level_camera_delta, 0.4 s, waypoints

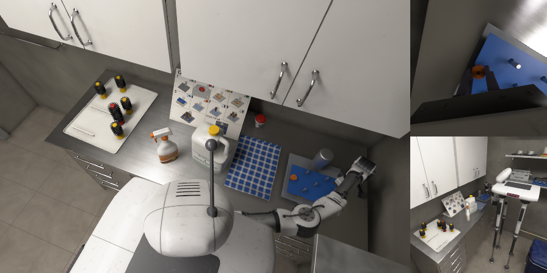R 661 1053 366, 3 99 -11, -94 -1 -34, 27. Base. Camera 1124, 2 85 53, 100 -3 0

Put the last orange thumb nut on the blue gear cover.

R500511500500500500490 B500500500
